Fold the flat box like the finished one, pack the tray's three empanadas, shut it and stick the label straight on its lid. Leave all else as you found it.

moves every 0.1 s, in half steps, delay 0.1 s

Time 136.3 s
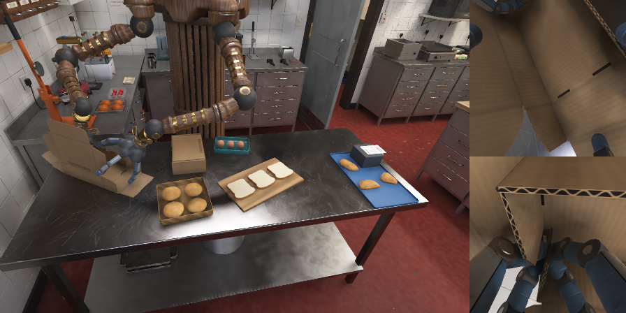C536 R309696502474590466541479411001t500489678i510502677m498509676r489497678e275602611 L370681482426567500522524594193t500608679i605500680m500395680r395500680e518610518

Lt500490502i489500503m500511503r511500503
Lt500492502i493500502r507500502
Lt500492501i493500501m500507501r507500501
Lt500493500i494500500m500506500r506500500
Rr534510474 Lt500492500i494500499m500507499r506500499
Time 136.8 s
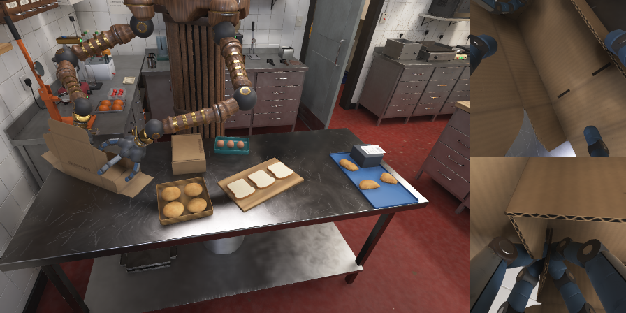C536 R309696502474590466541479411001t500489678i510502677m498509676r489497678e275602611 L370681482426567500522524594169t500597682i589500684m500408683r411500684e518610518

Lt500491500i494500499m500506499r505500499
Ri472490479 Lt500490500i494500499m500507499r506500499
Lt500489499i494500498m500507499r506500498
Lt500488499i494500498m500508499r506500498
Lt500491499i498500498m500505498r502500498
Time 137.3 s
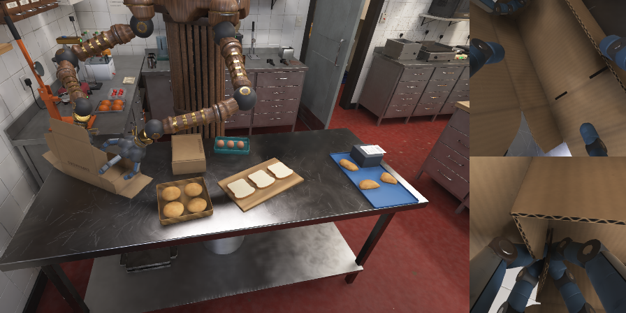C536 R309696502474590466541479411001t500489678i510502677m498509676r489497678e275602611 L370681482426567501523524594155t500590680i579500682m500415681r421500682e518610518

Lt500494500i503500499m499503499r497500499
Lt500496500i507500499m499501499r494500499
Lt500498500i507500499m499499499r493500499
Lt500498500i507500499m499498499r493500499
Lt500498500i505500499r494500499
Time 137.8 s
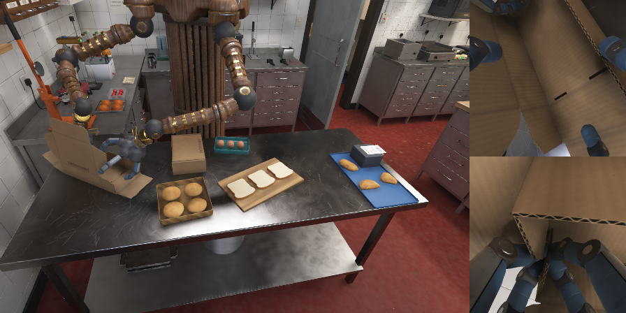C536 R309696502474591466541479411001t500489678i510502677m498509676r489497678e275602611 L370681482426567501523524594158t500590679i583500680m500413679r417500680e517610518

Lt500498500i504500499m500499500
Lt500499500r497500499
Ri473489480 Li503500500m501499500
L498502501501504502500r498500500
L496504500503508503500
L493504499504508505500t500499500
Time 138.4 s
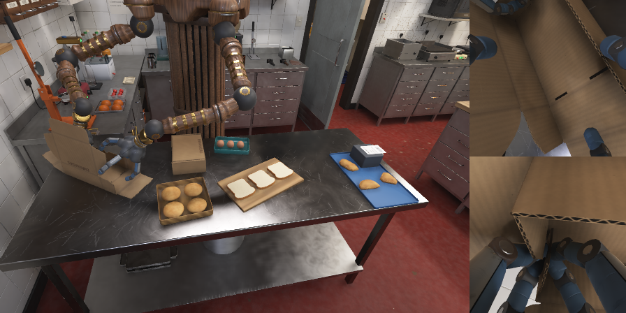C536 R309696502474590466541479411001t500489678i510502677m498509676r489497678e275602611 L370681482426567502524524594161t500591679i589500679m500410679r411500679e517611518

L493504499504508505500
L493504499502508504500
Rr534511474 L496504500501506502500t500499500e483508501
L498502501501502502500t500499500e488502498
Lt500500501i501500500m500499500r499500500
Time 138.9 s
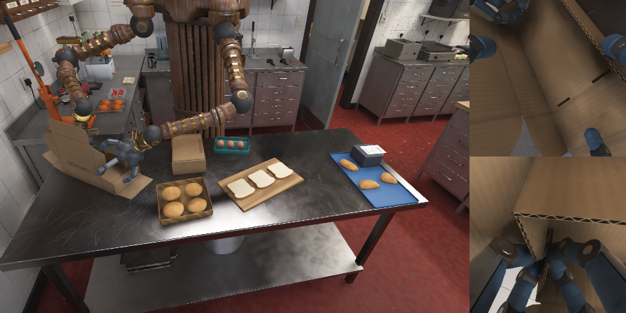C536 R309696502474590466541479411001t500489678i510502677m498509676r489497678e275602611 L368682482424564509530522593163t500592678i590500679m500410679r410500679e514615519

Lt500501500i502500500m500498500r498500500
Lt500501500i503500500m500497500r497500500
Lt500502500i504500500m500497500r496500500
Lt500506500i507500500m500493500r493500500
Lm500493501
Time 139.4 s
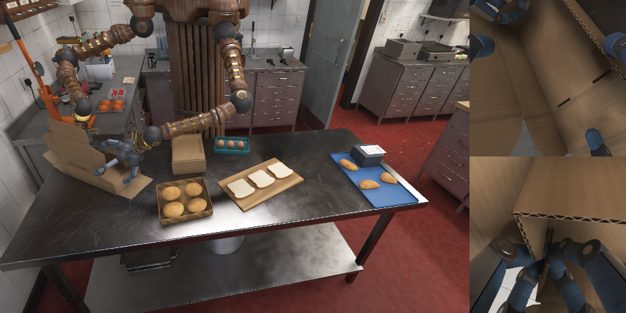C536 R309696502474590466541479411001t500489678i510502677m498510676r489497678e275602611 L368682481424564509530522593169t500595678i592500679m500406678r407500679e514615519

hold
Lt500500501
Lm500501500
Lt500498501m500502500
Ri473488480 Lm500502500
Lt500495501i498500500m500503501r503500500
Lt500491501i492500501m500509502r509500501
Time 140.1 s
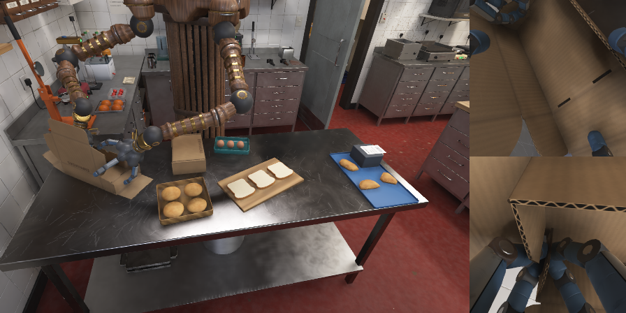C536 R309696502474590466541479411001t500489678i510502677m498509676r489497678e275602611 L368682482424564509530522593182t500601679i598500679m500399679r402500679e514615519

Lt500488502i486500502m500515503r514500502
Li489500502m500513503r511500502
Lt500494501i495500501m500506501r505500501
Lt500497499i501500499m500499499r499500499
Lt500498499i503500499r497500499
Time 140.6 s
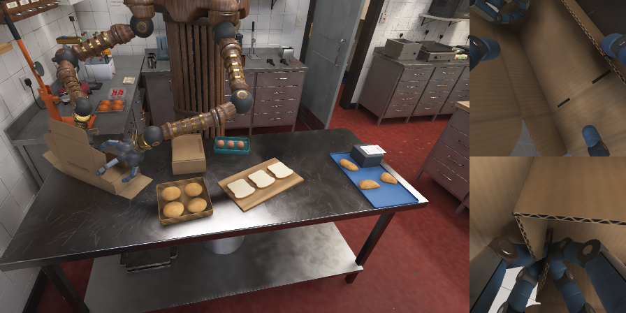C536 R309696502474590466541479411001t500489678i510502677m498509676r489497678e275602611 L368682482423564509530522593162t500593680i585500681m500411681r415500681e514615519

L501502502501502502500t500499500i501500500m500499500r499500500
Rr534512473 L502504504502502506500t500497501i495500501m500505501r505500501
L502504504502502506500t500498501i496500501m500505501r504500501
L503504503501502508500t500499501i498500500m500503501r502500500
L501506502501502508500t500501501i502500500m500500501r498500500
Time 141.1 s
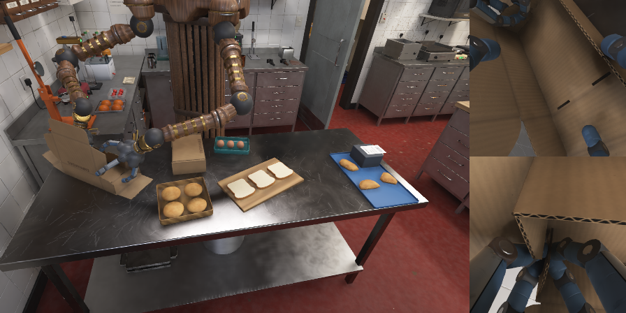C536 R309696502474590466541479411001t500489678i510502677m498510676r489497678e275602611 L368683482422561511530522593161t500592680i584500681m500411681r416500681e514618521

L501508502502502510500t500505500i505500500m500496501r495500500
L499508503502502510500t500505500i505500500m500495501r495500500
L501508502504502509500t500505499m500496500
Lt500503500i502500500m500498500r496500500
L499504503t500501500r494501500
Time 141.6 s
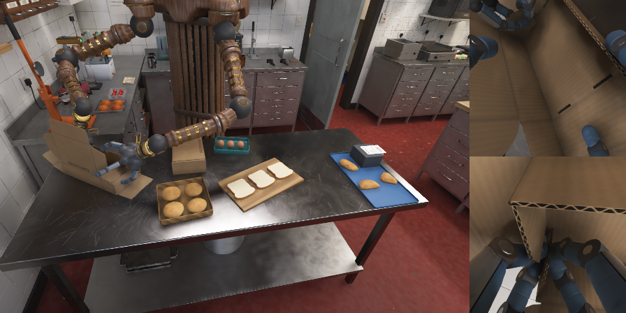C536 R309696502474590466541479411001t500489678i510502677m498510676r489497678e275602611 L368684482417554514530522593173t500598680i589500681m500406681r415500681e514626526

Lr492501500
Lt500500501
Ri473487480 Lt500501500m501501500r490501499
Lr489501499
Lm501502501r488501499
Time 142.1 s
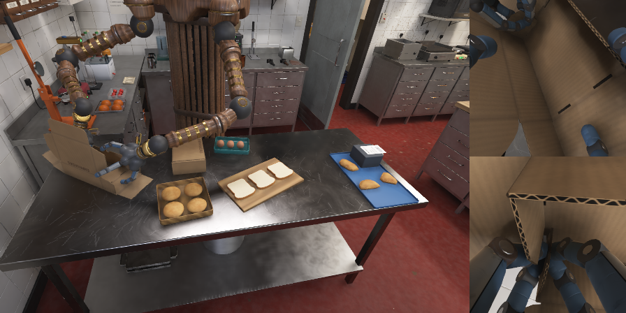C536 R309696502474590466541479411001t500489678i510502677m498509676r489497678e275602611 L368684482417554514530522593176t500601680i590500681m499405681r416499682e514626526

Lr487501498
L499506503500500504500t500500501r486502498
L499506503501500506500t500499501m500502500r485502498
L500508500501502508500r484501498
Rm494471478 L499510498502504510500r483501497
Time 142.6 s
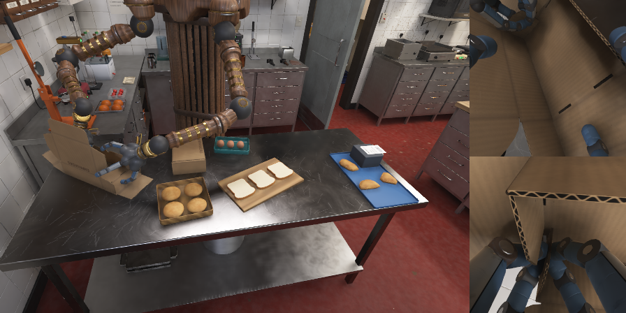C536 R309696502474590466541479411001t500489678i510502677m498509676r489497678e275602611 L368684482416553514530522593176t500602680i590500681m500406682r416500682e514627527

L498512501502502510500t500498501r482500497
Lr481500497
Lr479501496
Lr477502496
Lr476502496
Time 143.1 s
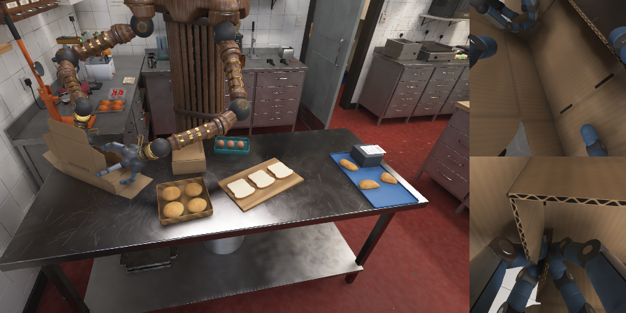C536 R309696502474590466541479411001t500489678i510502677m498509676r489497678e276602611 L369684481415550515530523592175t500602681i590500681m500408681r417499682e513629529

Lm500500499r475502495
L496510502t500498500r474502495
R503508503t500524483i470487477m495468475r538512469 Lr473502494
R503506501t500525482i469487476m495467474r539512468 Lm500499500r472502494
R501502502 Lt500499500r470502493
R500500500 Lr469502493
R502498499i469487475 Lr468502493
R502496499 Lm501501501r467502492
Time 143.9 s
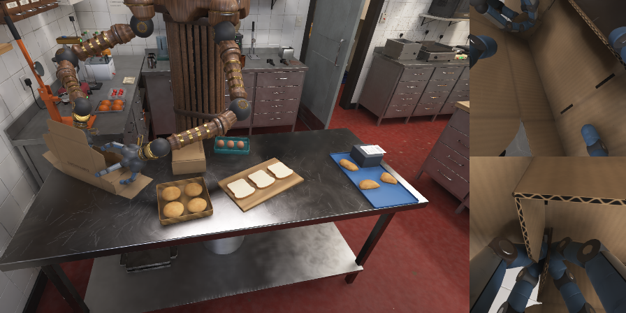C536 R309695502474591467541479411001t500489678i510502677m498509676r489497678e275602611 L368684481415550515530523593176t500602680i590500681m499406681r416500682e513629529

R502496499t500516490i480496487m497479486r525508483 Lr466502492
R502496499t500503499i496498498m499496498r505502498 Lr466502491
Rt500499500i501500500m500501500r499500500 Lm501502501r465502491
Rt500499500i501499500r499500500 Lr464502490
Rt500500499i501499499m500500499r499501499 Lm501503500r463502490
